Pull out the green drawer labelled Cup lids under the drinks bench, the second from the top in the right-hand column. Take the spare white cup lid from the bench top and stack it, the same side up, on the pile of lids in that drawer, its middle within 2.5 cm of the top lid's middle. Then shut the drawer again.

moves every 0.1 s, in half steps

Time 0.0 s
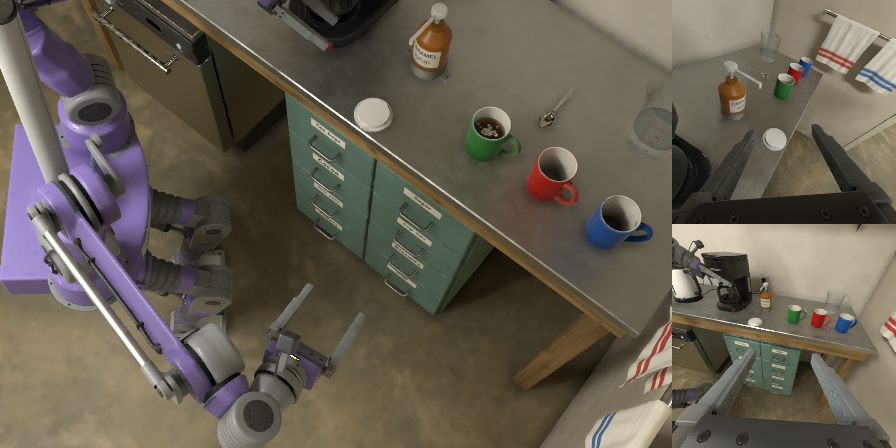C566 R504761335544541580587501451080e408737364 L500774471578553466483465408080e355734456

R500500500500500500460
R502512507499498498460 L501502496502500500500
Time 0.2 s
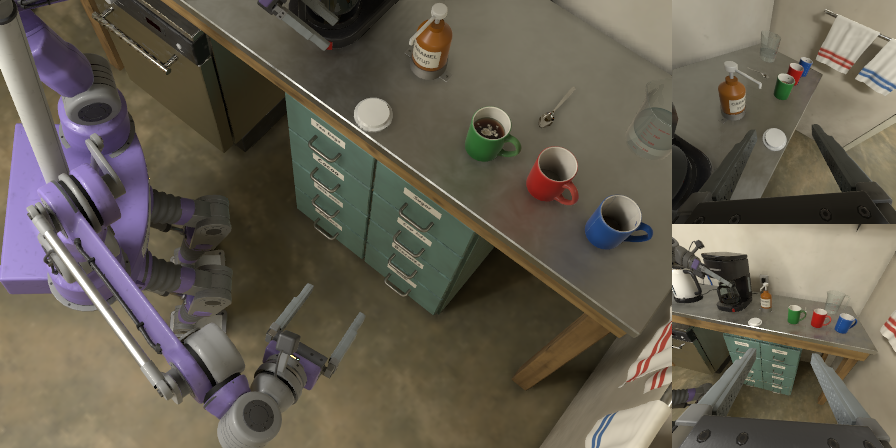C566 R504761335544541580587501451080e408737364 L500774471578553466483465408080e355734456

R506532518496496493460 L504506491503502503500
R511556532493492486460 L506510485505504505500
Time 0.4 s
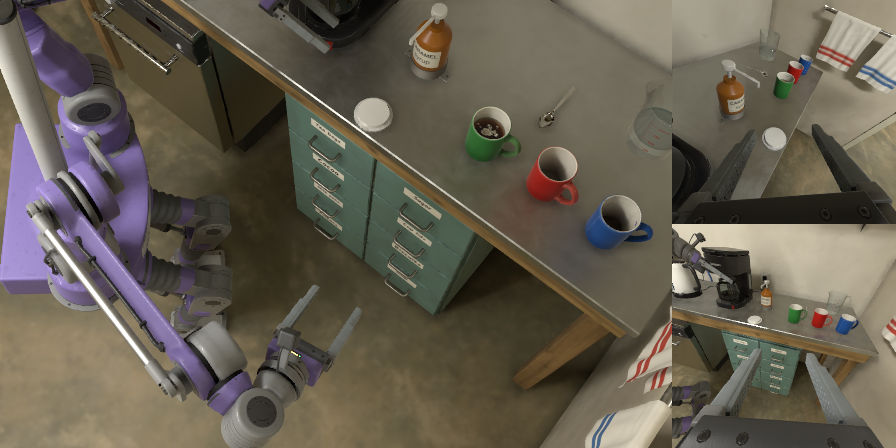C566 R505766338544541580588497453057e408737365 L501775470577554466483466407080e355734456

R515576545490488481462 L509512482507504506500
R518586552487486478500 L512516476509506506500
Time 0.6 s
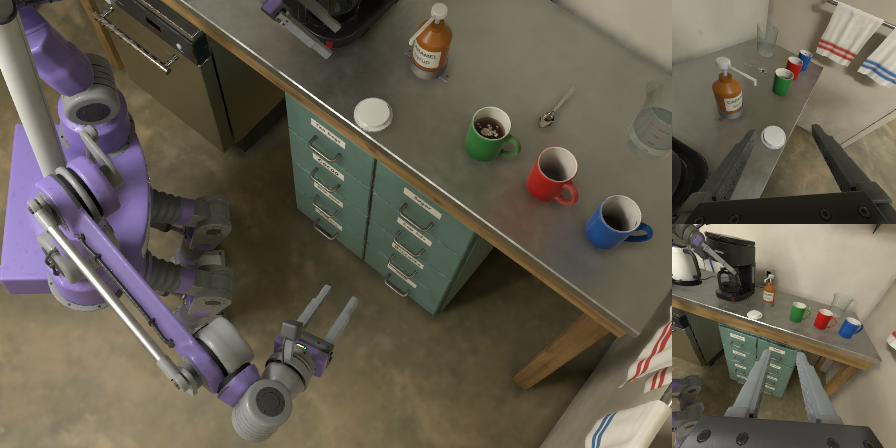C566 R506773341544541580589490456036e408737367 L501776468576556466482468407080e355733458

R517590554487486478500 L515522473510508509500
R518592552487486478500 L517526473512508509500
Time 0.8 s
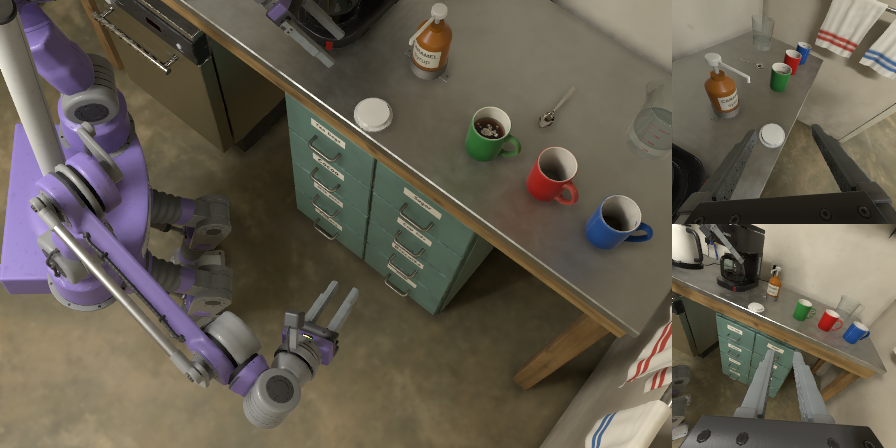C566 R509785349543541581590478463026e408737368 L503779465572561467480472406080e357733460

R518594552487486478500 L519526474514508512500
R518594552487486478500 L518528476514508512500
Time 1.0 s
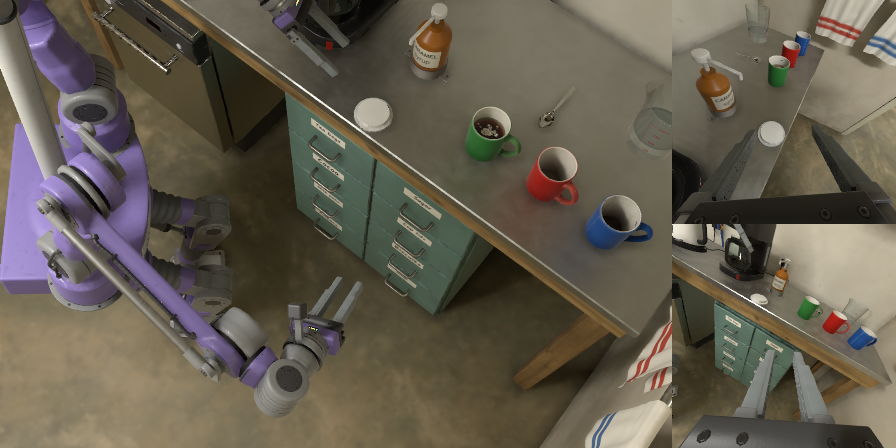C566 R511795355542541581590469470026e409737368 L506782462568566468478476405080e360732462

R517592554487486478500 L520530478512508509500
R515592553485486478500 L519532482512508509500
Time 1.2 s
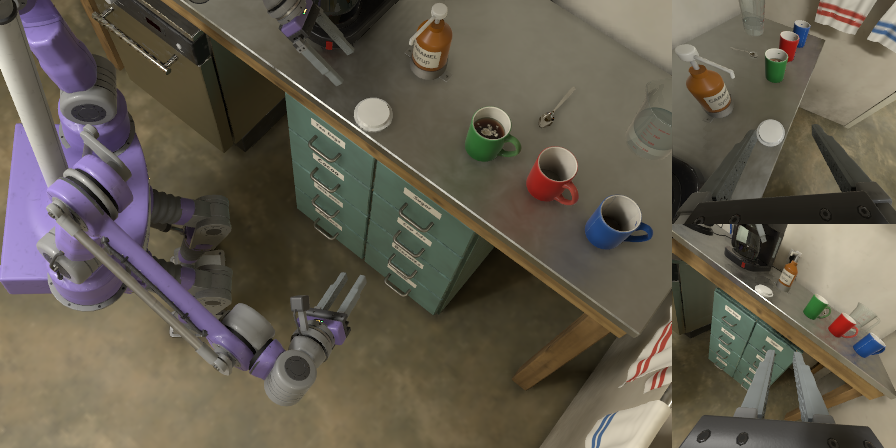C566 R513806361541541581588460476026e412738368 L508786459565569469476480405080e364732464

R516592551485486476500 L520534485514508512500
R518592552487484476500 L522534487514508512500
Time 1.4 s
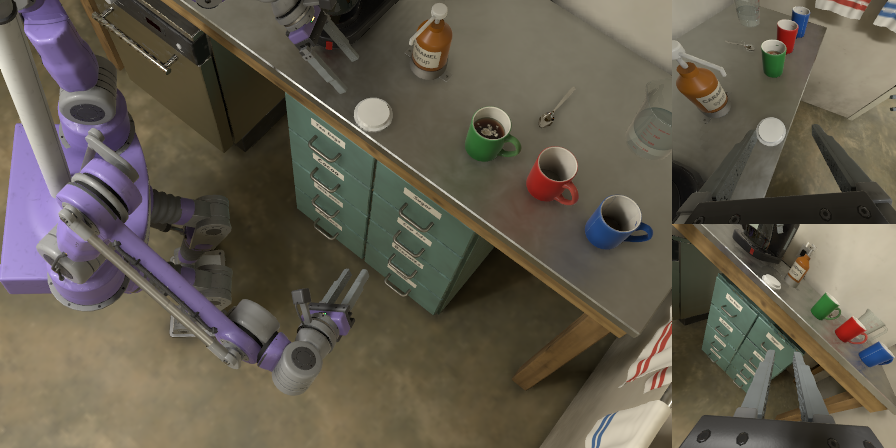C566 R514816366540542582585450483026e415740367 L510790458561574471474484405080e368731466

R520592552487484478500 L523536489514508512500
R518594552487486478500 L524536494512508511500
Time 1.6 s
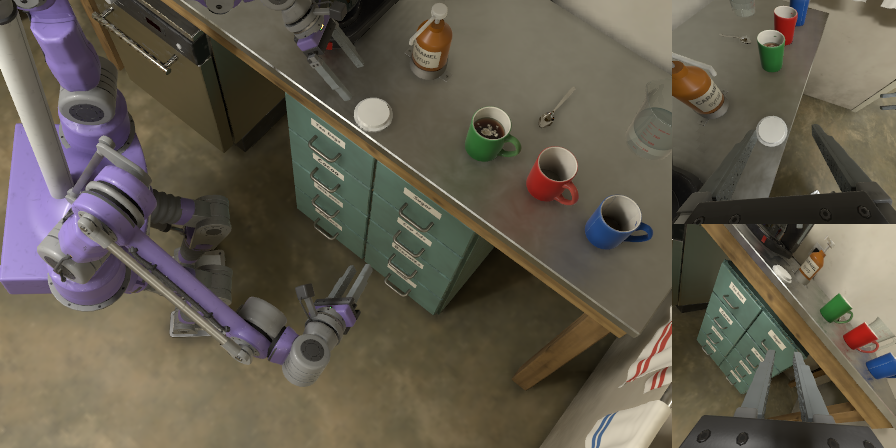C566 R517826372539542582581443491026e420742366 L513794457557578473472487405080e373731467

R515594553487486478500 L523538498512508511500
R517592554487486478500 L523540500514508510500
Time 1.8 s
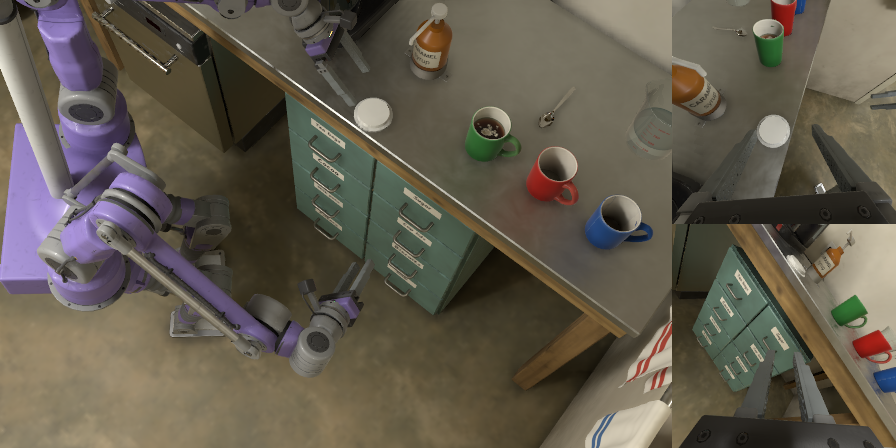C566 R518836378538542582576435498026e425746364 L515798457553581475469491405080e378732467

R520592552487486478500 L524540502514508510500
R522590551487486478500 L526538504512508511500
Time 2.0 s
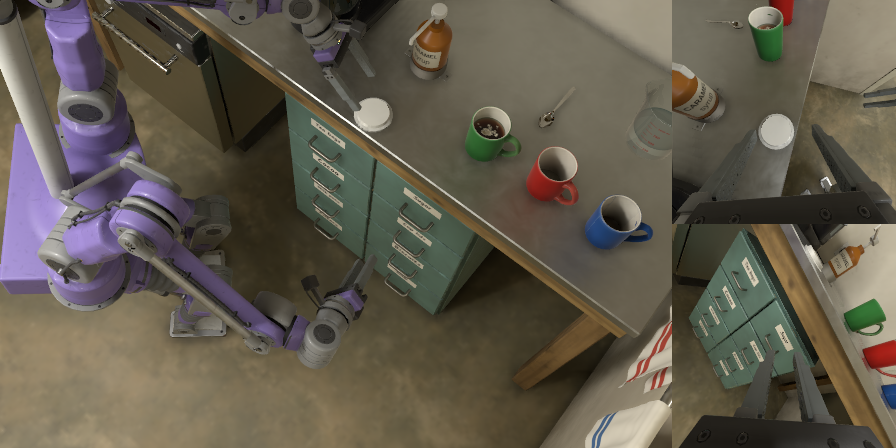C566 R521846384538543582570429505026e432750364 L518802457549584477467494406080e383732468

R526588552485486476500 L525538506512506511500
R531588555485486476500 L521534507510506509500
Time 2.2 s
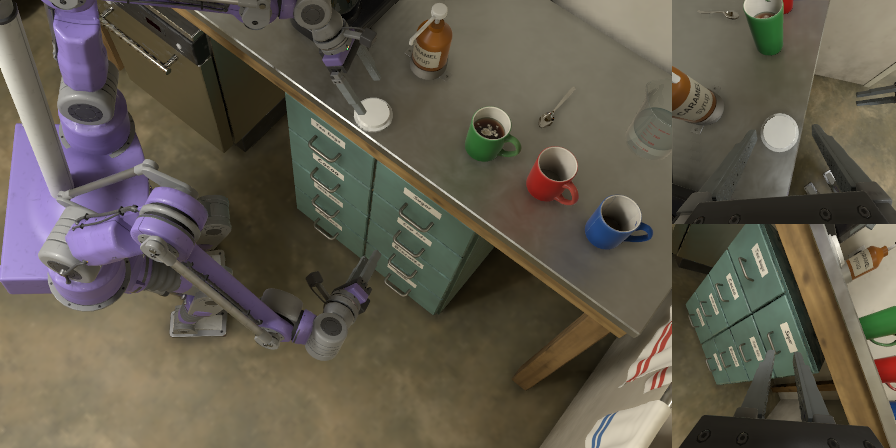C566 R524856390537544582563423512026e438756364 L521806458545587480465497407080e389733468

R536586554485486476500 L517528506509506506500
R540584553485484476500 L513522505507504504500
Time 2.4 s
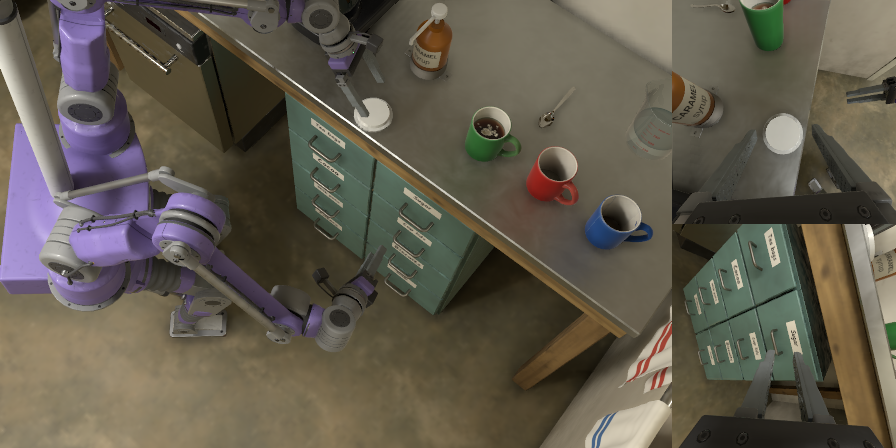C566 R527863395537544582557420518026e444762365 L522808458543588481463498407080e393734468

R544582554485484476500 L509514504503502503500
R548576553487486476500 L505508503
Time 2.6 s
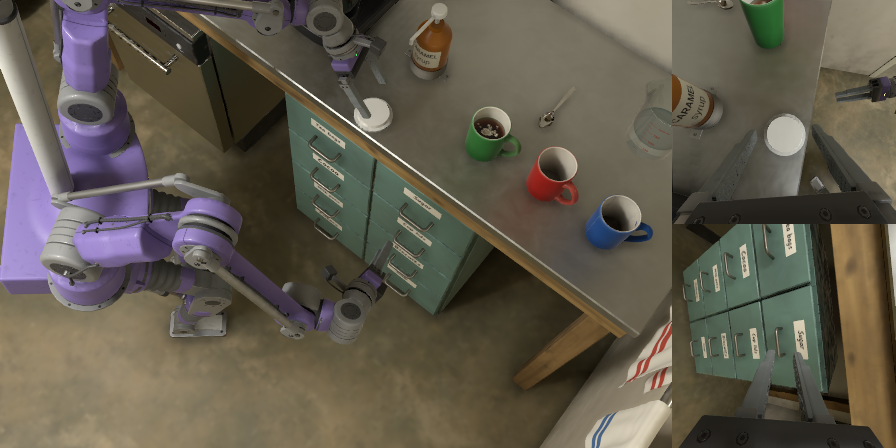C566 R533875402536545582545415527026e450770366 L523810459542589482462499407080e394734468

R551570552487486478500 L503504503502500500500
R547556543488488481500
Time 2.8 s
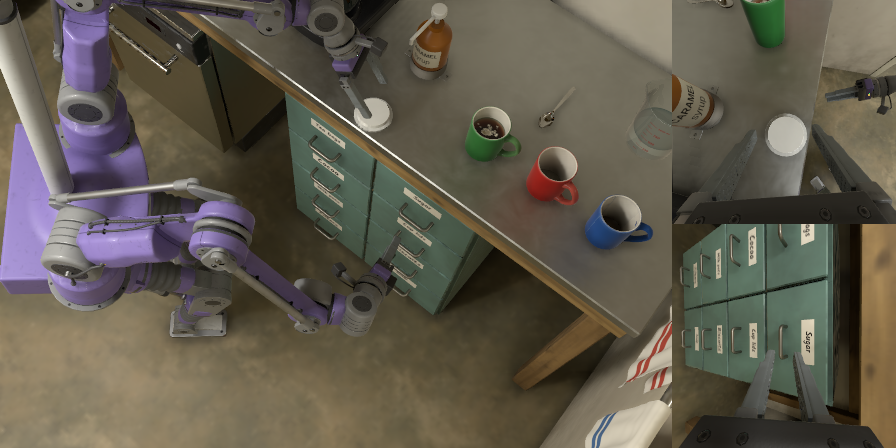C566 R539882408535546581537413533026e455777368 L524811459542589483462500407080e395735468

R536540530491492485500
R521522516494496492500
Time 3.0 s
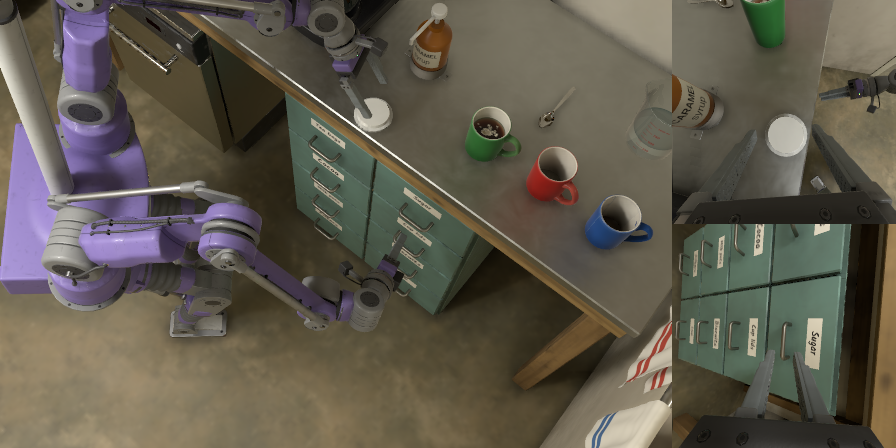C566 R542886410535547581532412537026e458782370 L524811459542589483462500407080e395735468

R509508506
hold
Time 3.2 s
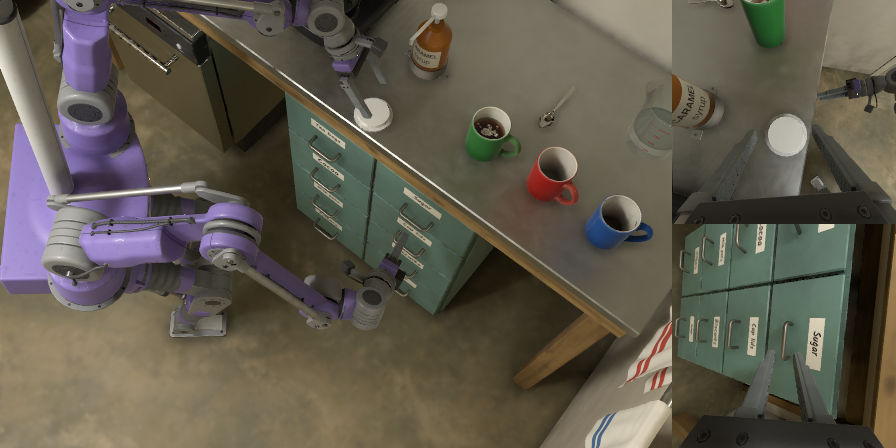C566 R543886411535547581531413537026e458783371 L524811459542589483462500407080e395735468

R500500500500500500500
hold
L500510500
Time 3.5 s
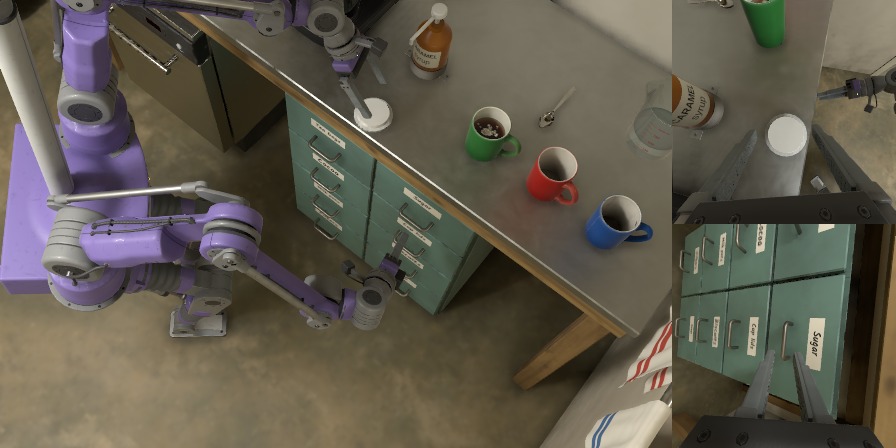C566 R543886411535547581531413537026e458783371 L524811459542589483462500407080e395735468

L500524500
L500534500
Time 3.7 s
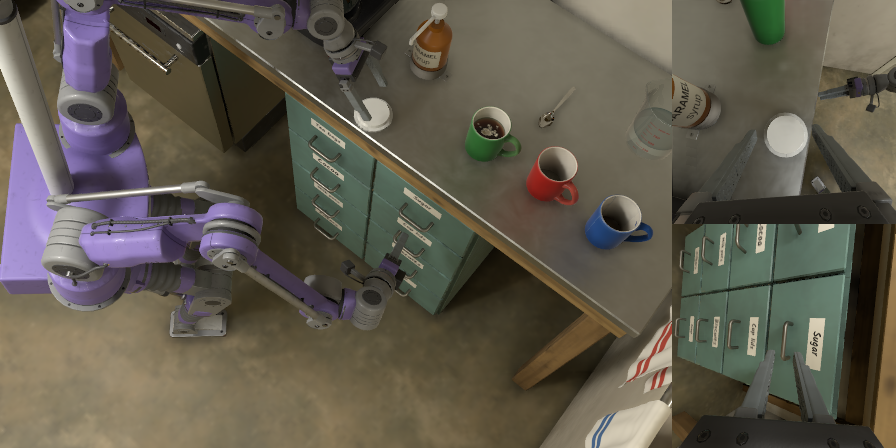C566 R543886411535547581531413537026e458783371 L523813459542589483462500407080e396735468

L500538500
L500536500
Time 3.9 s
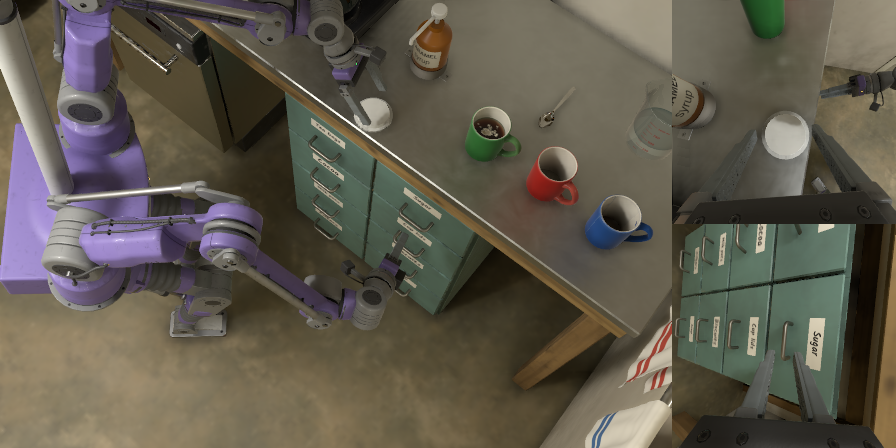C566 R543886411535547581531413537026e458783371 L523818459542589483462500407080e397735468

L500530500
L500524500
